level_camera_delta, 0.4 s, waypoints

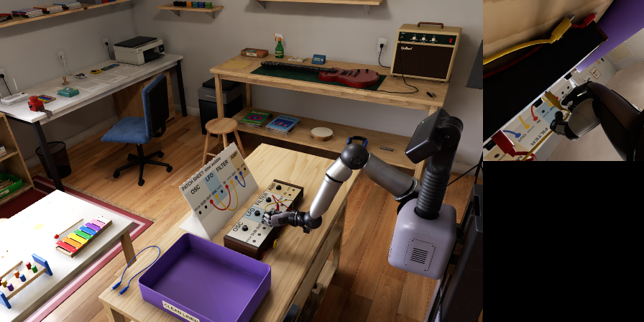R 65 971 1169, -47 14 87, -86 13 -49, 7, tips 14 25 90, 15 53 92, 5 36 62, -9 34 55. Base. Camera 1068, -2 52 85, 100 4 0

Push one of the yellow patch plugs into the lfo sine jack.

R500500500500500500494t500504500i501493500m500500500r500500500
